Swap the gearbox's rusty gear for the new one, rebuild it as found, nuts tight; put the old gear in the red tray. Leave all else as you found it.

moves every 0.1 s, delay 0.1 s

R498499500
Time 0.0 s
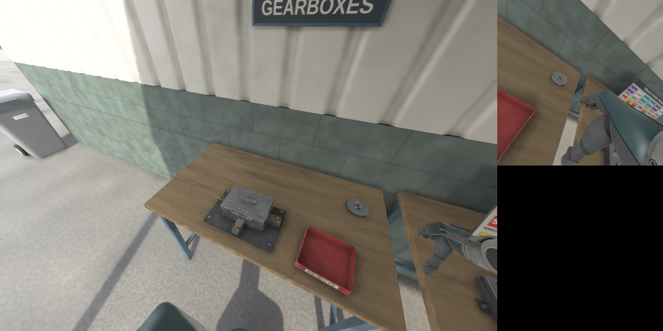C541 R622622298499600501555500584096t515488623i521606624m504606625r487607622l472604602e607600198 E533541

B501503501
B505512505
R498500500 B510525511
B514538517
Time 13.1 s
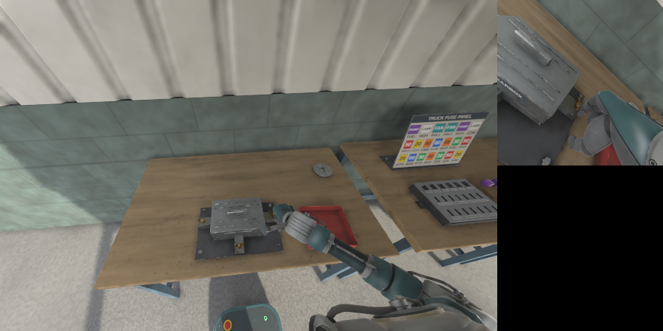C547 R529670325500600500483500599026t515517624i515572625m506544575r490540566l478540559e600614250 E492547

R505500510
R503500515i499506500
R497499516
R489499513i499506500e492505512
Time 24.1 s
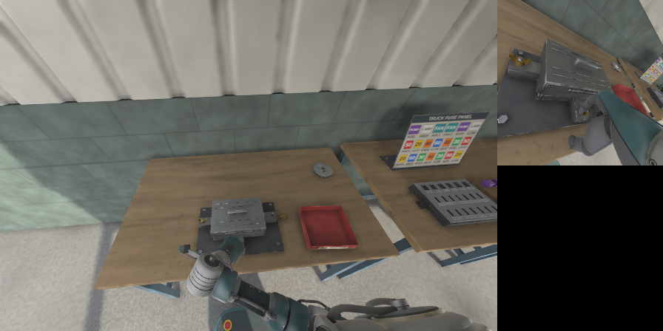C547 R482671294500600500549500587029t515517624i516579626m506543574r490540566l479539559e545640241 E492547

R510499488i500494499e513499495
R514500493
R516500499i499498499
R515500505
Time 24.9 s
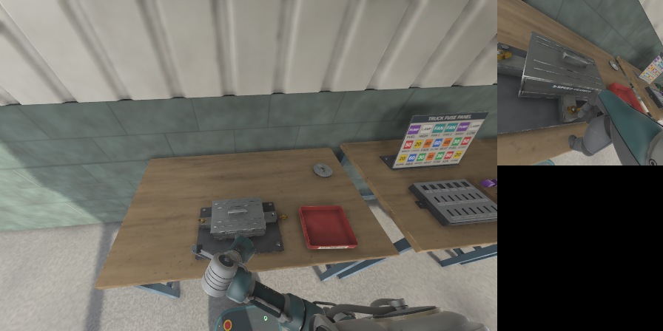C547 R490671297500600500549500587025t515517624i515571625m506543574r490540566l479539559e553640242 E492547

R487500513
R483500507i500506500
R482499501e486501506
R483499494e488501503
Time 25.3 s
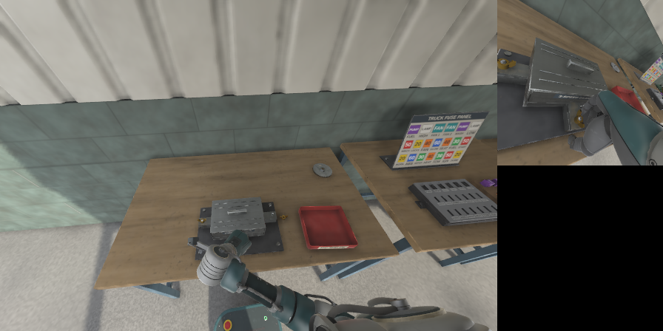C547 R485671300501600500549500587030t515517624i513581625m506543574r490540566l479539559e547640245 E492547

R484499489i502498500e490501498
R489499485i502495500e494501494
R494500482i502493500e499501491
R502500482i501491500e506500490
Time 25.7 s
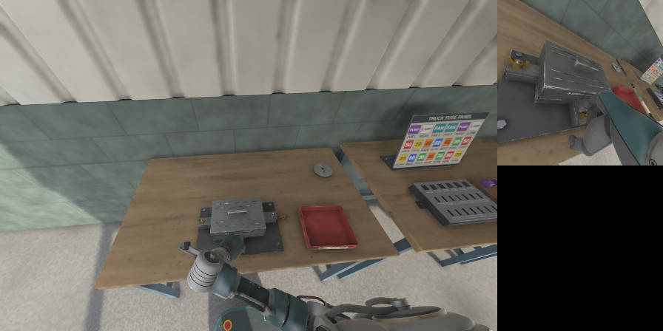C547 R481670296500600500549500587031t515517624i515583625m506543574r490540566l479539559e545640243 E492547

R509500483i501491500e512499490
R514499489i500492499e515499493
R516500496
R515500503i499498500
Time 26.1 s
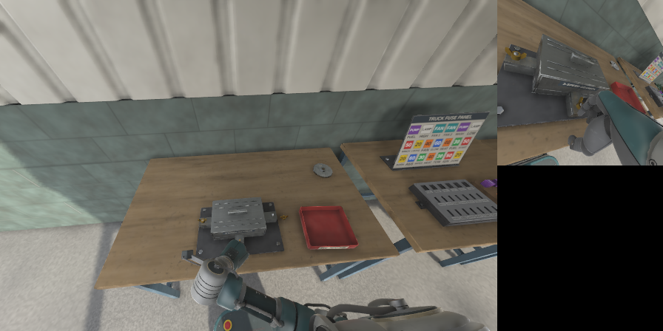C547 R486670292500600500549500587025t515517624i516572625m506543574r490540566l479539559e551640240 E492547

R513500508
R509500512i498503501
R505500515i498505500
R497500516i498507500
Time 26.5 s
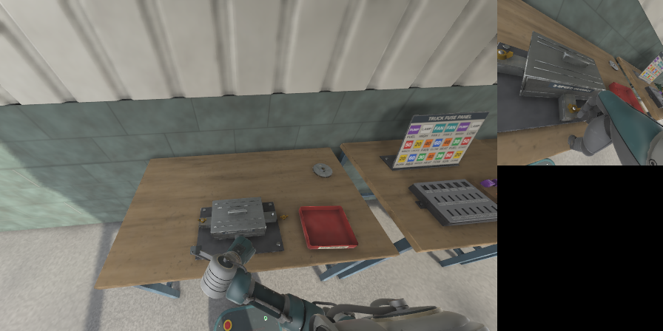C547 R491670296500600500549500587024t515517624i515570625m506543574r490540566l479539559e554639242 E492547

R490500515i499508500
R485500510i499508501
R482499505i500506501
R481499498e486501505
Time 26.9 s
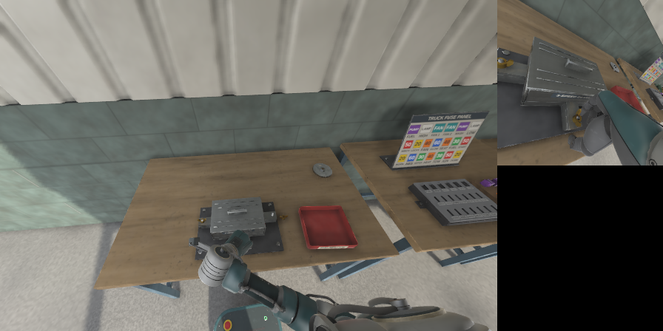C547 R486670300501600500549500587029t515518624i513580626m506543574r490540566l479539559e548640244 E492547

R482499493i502500500
R486499487i502497500
R490499483i502494500
R498499482i502492500
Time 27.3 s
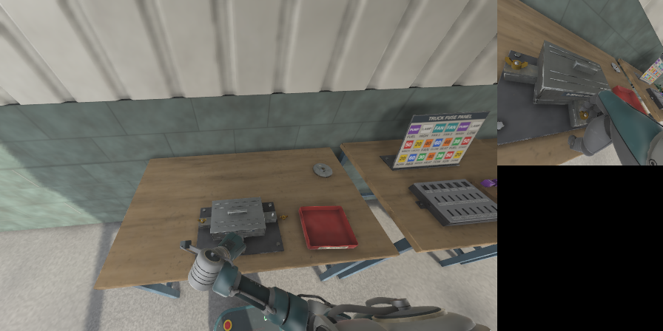C547 R481670296501600500549500587031t515517624i515584626m506543574r490540566l479539559e545640243 E492547

R505500482i501490499
R511500487i501490499
R514499493i500493499
R515500500i499497500
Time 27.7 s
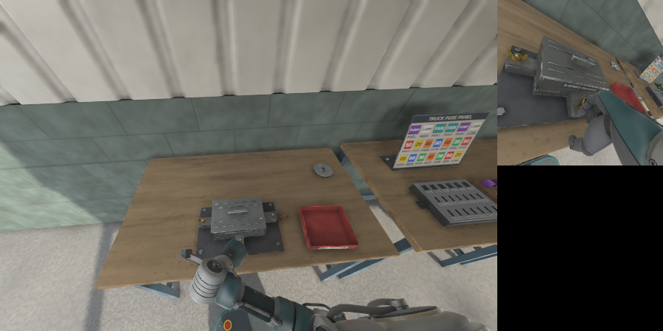C547 R486670292500600500549500587026t515517624i517573625m506543574r490540566l479539559e550640240 E492547

R513500505
R508500504i498502500
Ri498504500
Ri498506501
